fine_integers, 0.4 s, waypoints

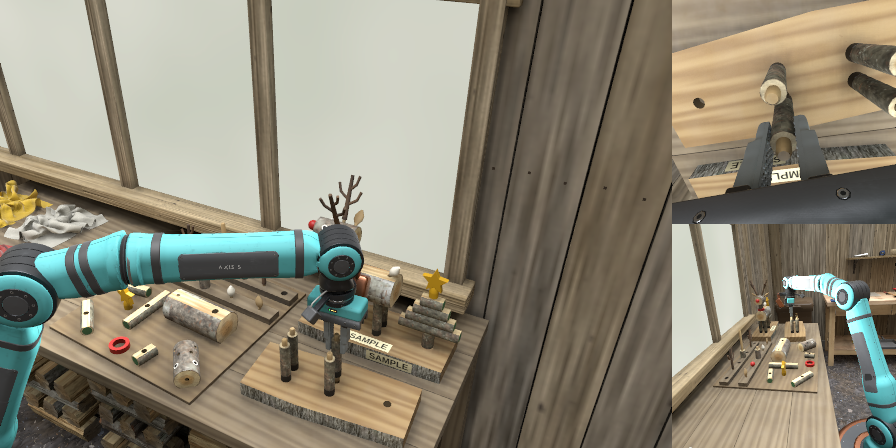R 576 -610 136, 0 0 -100, -18 98 0, 20. Base. Camera -161 -1076 930, 73 47 -50, 55 -84 1
57609,-61030,13622,-2857,31261,31,2036,0,0,0

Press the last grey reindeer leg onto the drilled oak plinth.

57636,-61075,12386,-2854,31263,38,0,1,1,0
